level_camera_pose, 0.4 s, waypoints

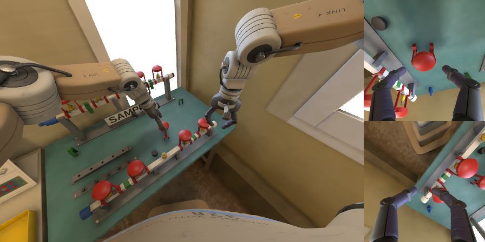R 144 374 307, -1 100 -1, -95 0 30, 30, tips 0 -23 146, 0 23 146. L -99 468 401, 28 95 14, -34 -3 94, 78, tips 0 47 146, 0 -47 147. Base. Camera 586, 0 75 66, 100 0 0
R536594327499600499405500530030t500500500i500500500 L475617350528595514466497594078t500500500i500500500 B500500500

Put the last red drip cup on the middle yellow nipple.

R536594327500600499405500530030 L475624350529595511467499594070t500498500i500507500
